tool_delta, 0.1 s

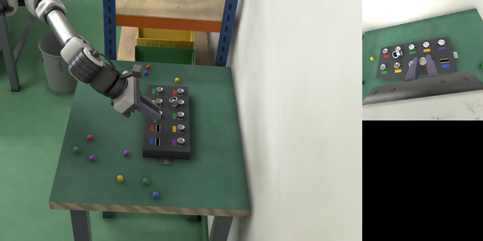R 0 823 887, 75 66 6, 9 -1 -100, 19. Camera 1701, 6 69 72, 100 -8 0

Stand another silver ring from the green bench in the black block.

R501509506500505500498
